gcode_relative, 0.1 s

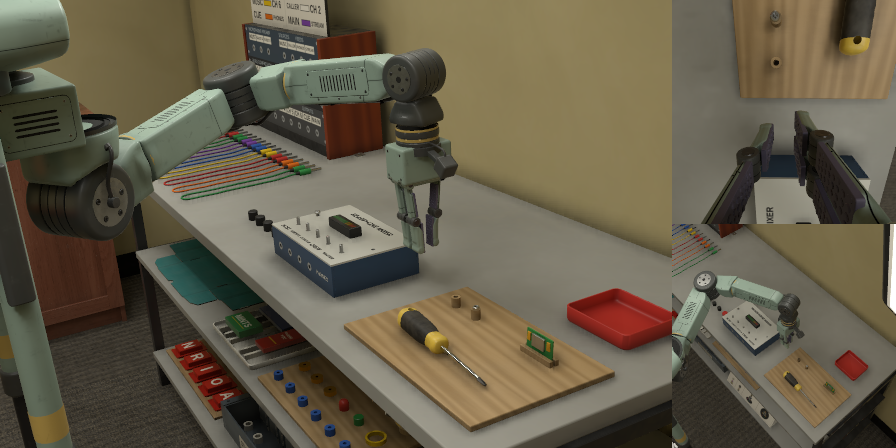R 680 -175 104, 0 0 -100, -100 5 0, 20. Base. Camera -8 -1182 576, 44 83 -34, 86 -50 -8

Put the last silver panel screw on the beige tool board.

G91 G1 X-1.0 Y23.0 Z2.2
